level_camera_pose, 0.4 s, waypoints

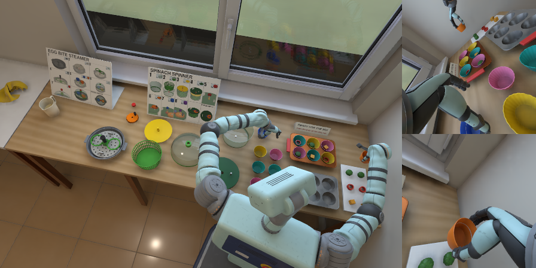R 904 1196 591, 0 100 0, 82 0 57, 58, tips 13 5 104, 18 76 105, 3 75 105. L 424 1250 734, 0 100 -1, -99 -1 -11, 79, tips 13 7 104, 18 -84 106, 3 -86 105. Base. Camera 1354, 3 86 51, 100 -3 0
R726799398500600500582500557058t500500500i500500500m500500500 L606813433500600499401499489079t500500500i500500500m500500500 B500500500

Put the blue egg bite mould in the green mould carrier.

R726799398500600500582500557043t501508500i500496500m500496500 L603819451500600500405500468079i500498500
